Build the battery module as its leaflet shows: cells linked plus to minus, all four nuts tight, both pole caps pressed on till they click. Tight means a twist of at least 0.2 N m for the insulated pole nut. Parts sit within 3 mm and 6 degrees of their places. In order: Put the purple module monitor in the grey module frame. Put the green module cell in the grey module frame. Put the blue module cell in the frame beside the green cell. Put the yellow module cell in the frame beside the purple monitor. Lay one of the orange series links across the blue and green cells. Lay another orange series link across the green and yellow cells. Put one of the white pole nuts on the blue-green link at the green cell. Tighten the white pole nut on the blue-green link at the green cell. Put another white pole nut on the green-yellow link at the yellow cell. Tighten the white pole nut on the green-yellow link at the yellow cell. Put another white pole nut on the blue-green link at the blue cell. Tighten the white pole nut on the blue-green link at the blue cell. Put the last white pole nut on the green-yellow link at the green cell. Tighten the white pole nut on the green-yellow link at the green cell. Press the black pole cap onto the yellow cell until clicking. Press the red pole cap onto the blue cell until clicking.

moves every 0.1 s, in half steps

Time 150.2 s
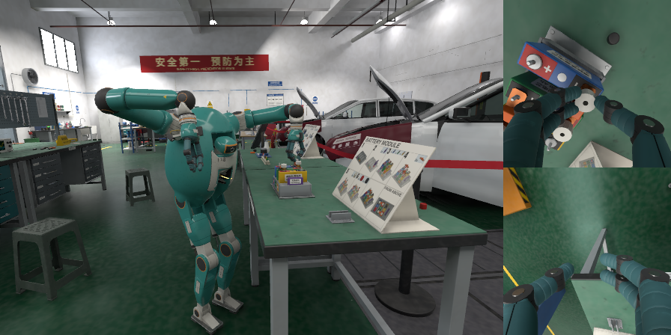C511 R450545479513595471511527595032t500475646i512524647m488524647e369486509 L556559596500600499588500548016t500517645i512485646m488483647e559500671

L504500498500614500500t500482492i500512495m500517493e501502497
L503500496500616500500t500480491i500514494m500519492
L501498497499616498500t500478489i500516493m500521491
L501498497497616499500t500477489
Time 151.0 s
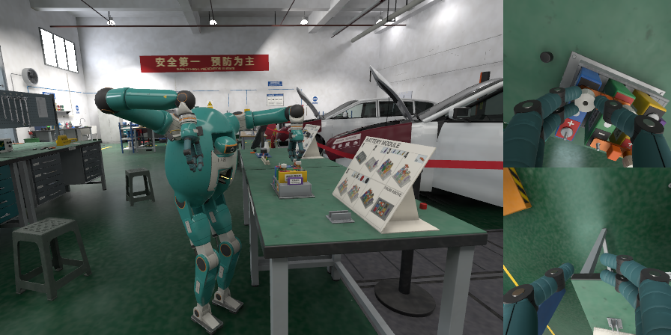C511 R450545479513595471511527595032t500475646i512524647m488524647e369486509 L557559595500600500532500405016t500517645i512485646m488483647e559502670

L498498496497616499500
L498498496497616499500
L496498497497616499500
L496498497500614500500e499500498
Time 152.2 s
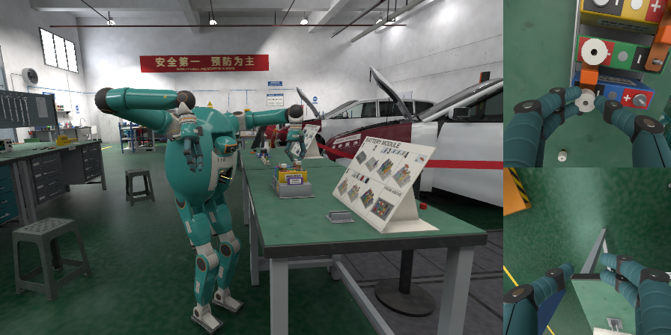C511 R450545479513595471511527595032t500475646i512524647m488524647e369486509 L556559595501600500400501491015t500517645i512485646m488483647e559505669

L498498501498598501500i500518493
L498498501500562500500i500517493
L499498498500524500500
hold
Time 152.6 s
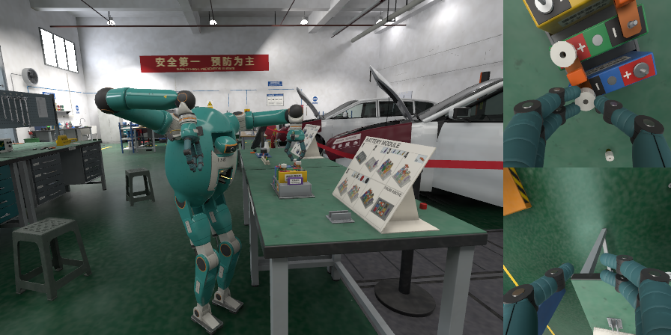C511 R450545479513595471511528595032t500475646i512524647m488524647e369486509 L556559596500600500407500537015t500517645i512484646m488485647e559506670

Li500519491m500520490
Lt500481491i500515494m500516493
Lt500493497i500505498m500505498
L497496495t500501500i500499500m500499500
Lt500502500i500498500m500498500
Lt500503500i500497500m500497500
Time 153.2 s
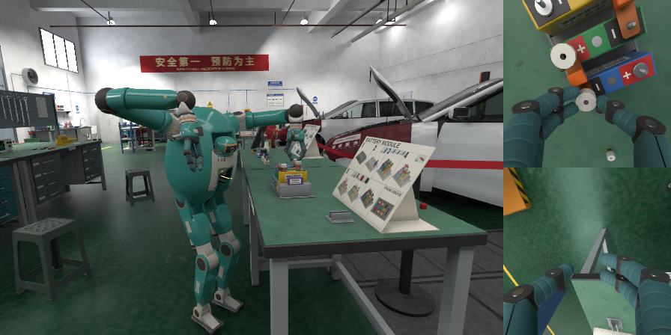C511 R450545479513595471511527595032t500475646i512524647m488524647e369486509 L556558595500600500407500538021t500520646i512483646m488482647e559506670

L497500499t500503500i500496500m500497500
Lt500504500i500495500m500495499
Lt500502500
Lt500501500
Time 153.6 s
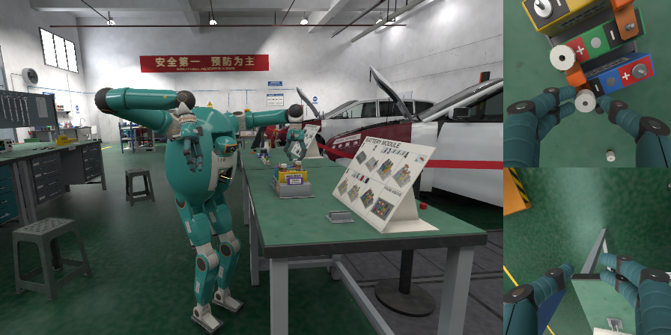C511 R450545479513595471511527595032t500475646i512524647m488524647e369486509 L555558595500600500407500538029t500523645i512478646m488477646e559506670

Lm500499500
L501494502500498500500e500490504
L501468515498484496500m500501500e499474519
L502444530495466494500t500502500i500499500m500499500
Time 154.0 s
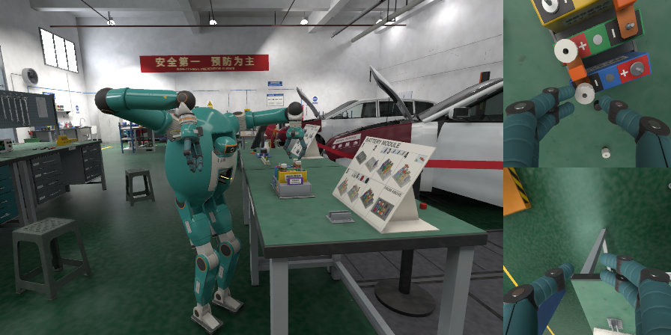C511 R450545478513595471511527596032t500475646i512524647m488524647e369486509 L556554597502600499405502530029t500523646i512477646m488477646e559503671

L503462548490440489500
L503498566486420487500i500499500
L505516574485412488500i500499500
L505516574482410491500
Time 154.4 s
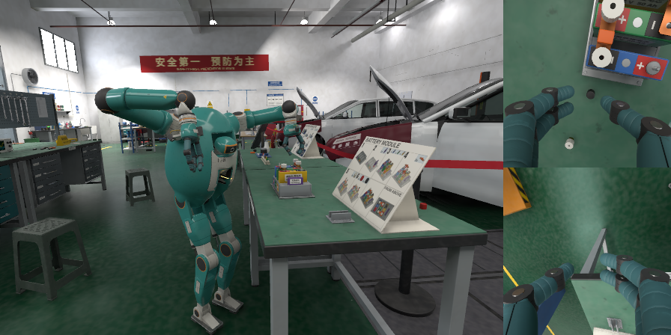C511 R450545479513595471511527596032t500475646i512524647m488524647e369486509 L557553612514599492405511470032t500525646i512476647m488476646e557499688

L503520575480408497500
L504524577478406500500
L505526579479402504500
L506528580481402510500
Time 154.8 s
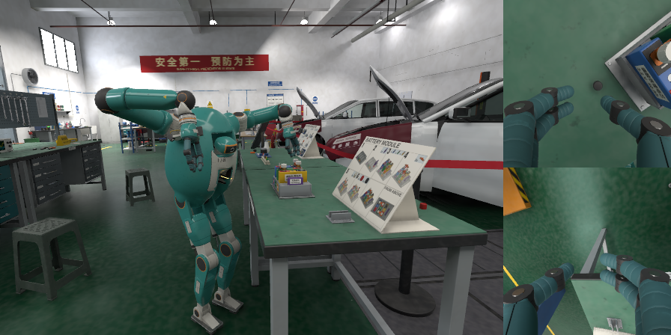C511 R450545479513595471511527596032t500475646i512524647m488524647e369486509 L558558629521597489449501414032t500525646i512476647m488476646e549498708

L507530578482404514500
L507532578485404515500
L508534575490406519500
L507538573491408523500
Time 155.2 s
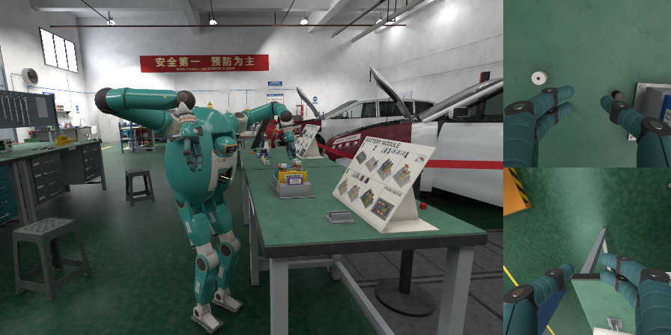C511 R450545479513595471511527595032t500475646i512524647m488524647e369486509 L559565646515598491520488403032t500525646i512476647m488476646e538493722

L508538571496410522500
L508540568500412522500
L508550566505416522500
L506554558508426519500
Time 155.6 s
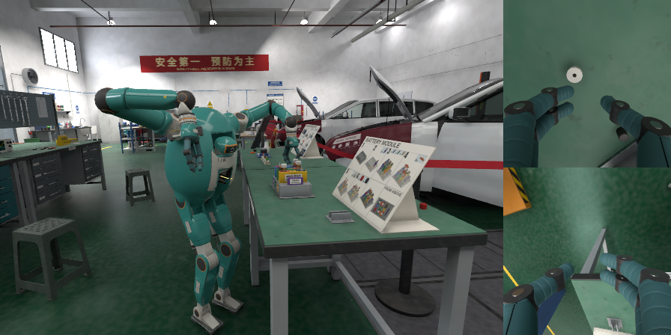C511 R450545479513595471511527595032t500475646i512524647m488524647e369486509 L560576662502600498576497435032t500525646i512476647m488476646e532491727

L504534534506454511500
L501510511502484504500
L501500502
hold
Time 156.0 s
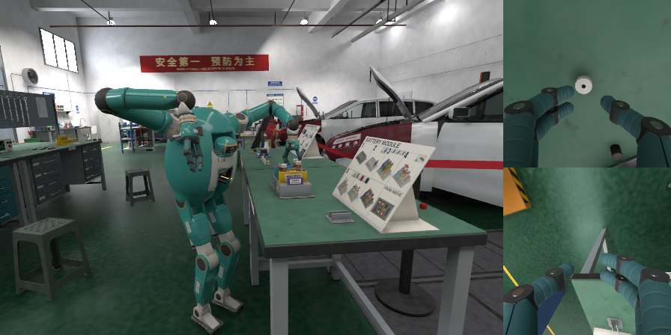C511 R450545479513595471511527595032t500475646i512524647m488524647e369486509 L561578665500600499584500446032t500525646i512476647m488476646e532492727

L500504500
L500522504
L499540512t500496500i500504500m500504500
L500542509502500499500t500495500i500505500m500505500
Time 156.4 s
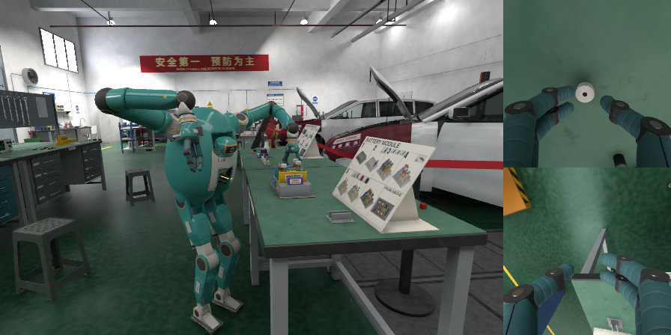C511 R450545479513595471511527595032t500475646i512524647m488524647e369486509 L561584666500600500584500446029t500524646i512477647m488477646e532493727

L499534503t500495500i500505500
L500520500t500495500i500505500m500505500
L500506500t500499500i500501500m500501500
Lt500494498i500505499m500505499
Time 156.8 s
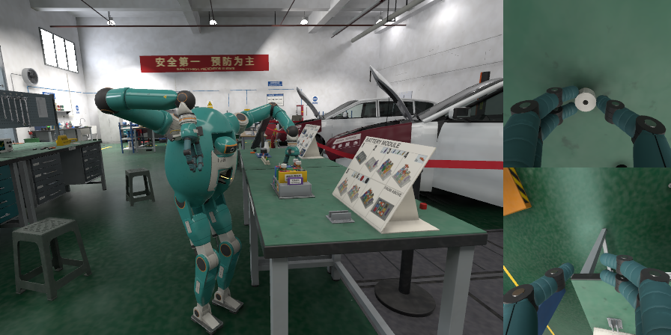C511 R450545479513595471511527595032t500475646i512524647m488524647e369486509 L561588666500600500584500446021t500520646i512482647m488481647e534495726

L500498500t500488495i500509497m500509497
L500480500t500484494i500512496m500512496
L500458500t500486495
L500448500
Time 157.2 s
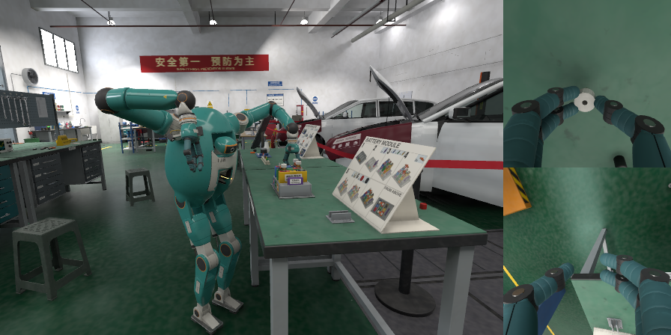C511 R450545479513595471511527595032t500475646i512524647m488524647e369486509 L561582666500600500584500446017t500517645i512483646m488482646e532493727

L500452500t500488495
L500470500t500489496m500510497
Li500509497
Lt500490496m500509497
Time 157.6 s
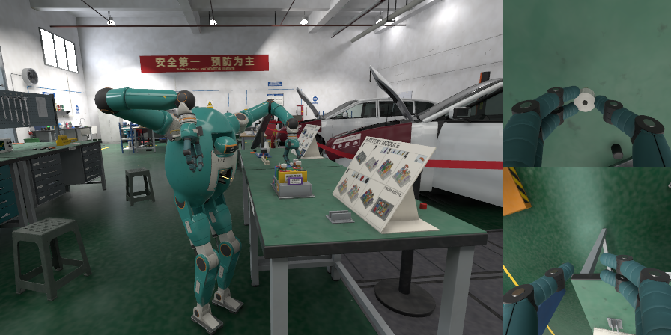C511 R450545479513595471511527595032t500475646i512524647m488524647e369486509 L561577666500600500584500446017t500517645i512483646m488483646e530490728

hold
L497498495499498498500t500491496i500508497m500508497
L487480462494482492500
L477462426488464486500
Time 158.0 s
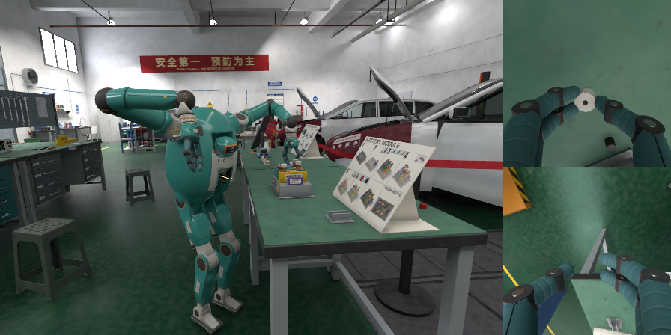C511 R450545479513595471511527595032t500475646i512524647m488524647e369486509 L559574660505600497589495455017t500517645i512483646m488483646e530490728

L473454410484456483500t500490496
L471454409483454484500
L471456409482454487500t500488496i500509497m500509497
L472458408482454491500
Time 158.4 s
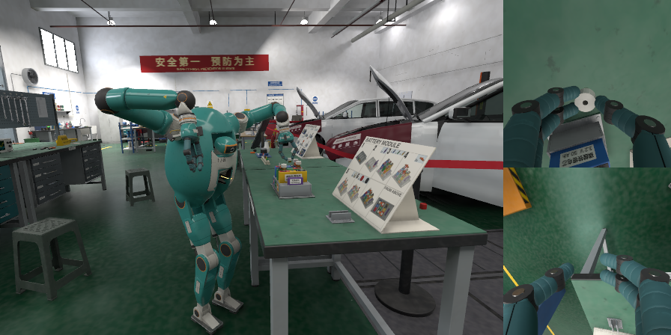C511 R450545479513595471511527595032t500475646i512524647m488524647e369486509 L553563639518598488597480489017t500517645i512483646m488483646e538495722

L473460406483454498500
L475464405485454501500e565530409
L474466403488452506500
L473470401492452511500t500490496
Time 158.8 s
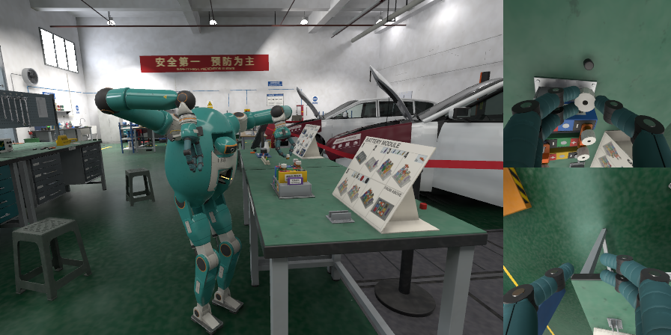C511 R450545479513595471511527595032t500475646i512524647m488524647e369486509 L547555618521597485595483526017t500517645i512483646m488483646e552502702

L472472399495452516500
L472476399498452522500i500508497m500508497
L473480397503452523500
L474484399506452524500
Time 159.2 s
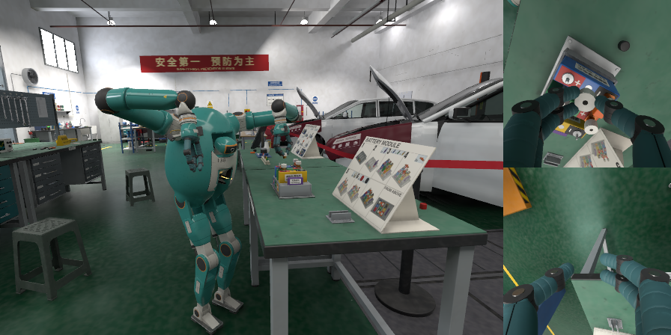C511 R450545479513595471511528595032t500475646i512524647m488524647e369486509 L541551595510599491581497558017t500517645i512483646m488483646e559505673

L475494400508452523500
L476504411507458521500
L486506447505476513500
L496502484500492504500
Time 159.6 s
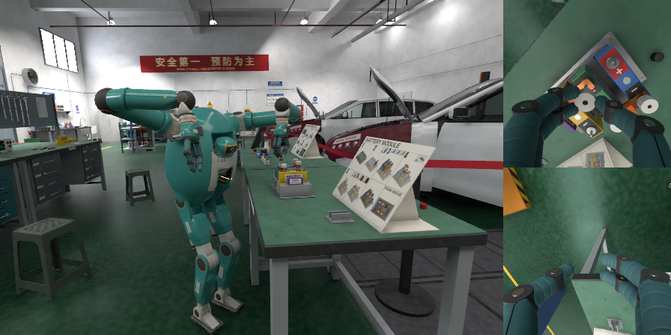C511 R450545478513595471511527595032t500475646i512524647m488524647e369486509 L537551580499600497564503577017t500517645i512483646m488483646e558506652

hold
hold
L499518498500496500500
L500534496502490499500
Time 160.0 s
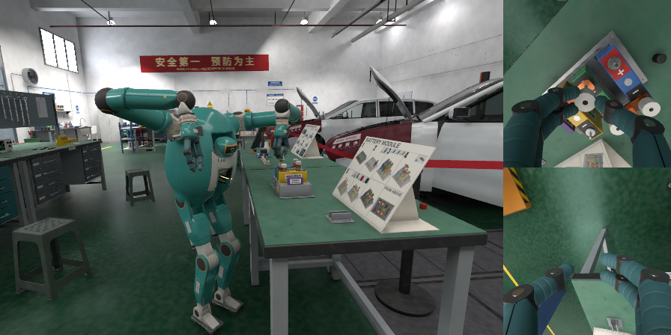C511 R450545479513595471511527595032t500475646i512524647m488524647e369486509 L537554580499600497562503579017t500517645i512483646m488483646e558507652

L499532498
L500520500
L500514500
L500512500
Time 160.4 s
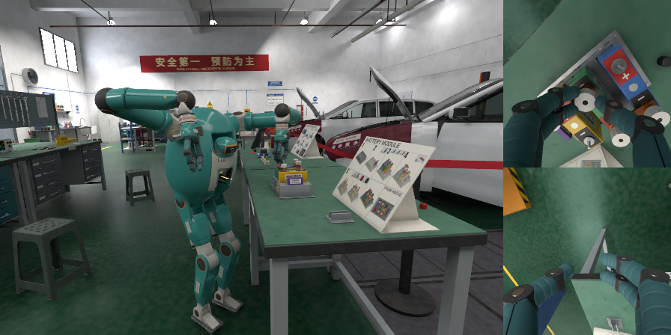C511 R450545479513595471511527595032t500475646i512524647m488524647e369486509 L537558580499600497560503580017t500517645i512483646m488483646e558510652

L500508500
hold
hold
L502502499499548498500
L502502499498598496500
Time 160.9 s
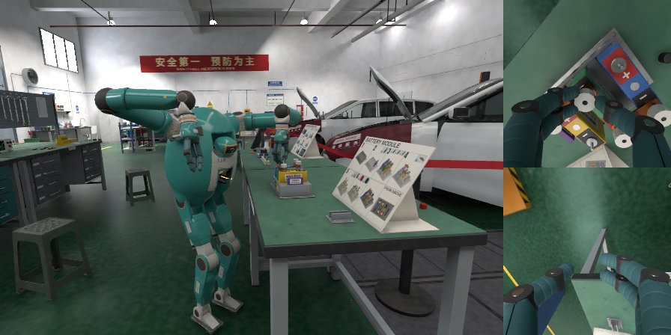C511 R450545479513595471511527595032t500475646i512524647m488524647e369486509 L537559580499600497571503570017t500517645i512483646m488483646e558510652

L502500499500616496500t500489496i500509497m500509497e498496496
L501500497501620497500
L501502497501618497500m500510497
L501502497499616498500
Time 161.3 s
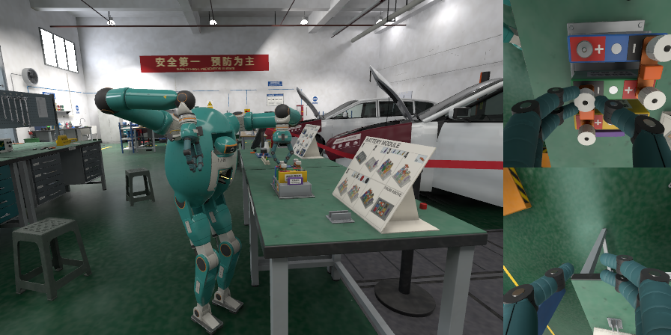C511 R450545479513595471511527595032t500475646i512524647m488524647e369486509 L537559579499600498599500490017t500517645i512483646m488483646e558510651

L499500498499616498500
L499500498500618496500
L499502498500618496500
L499502498499616498500
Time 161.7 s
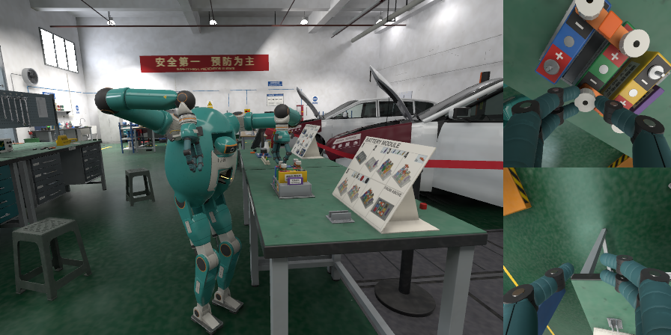C511 R450545479513595471511527595032t500475646i512524647m488524647e369486509 L537559579500600499555499416017t500517645i512483646m488483646e557511650

L497502499500616500500
L497502499500616500500
L498502501499618498500t500490496m500508497
L498502501499618498500
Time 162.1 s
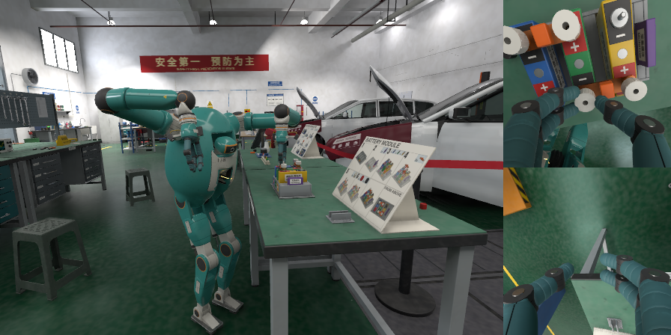C511 R450545479513595471511527595032t500475646i512524647m488524647e369486509 L536559579500600500470500405017t500517645i512483646m488483646e557512649

L498502501500616500500
L498500501500616500500
L499500503498616501500
L499502503498616501500
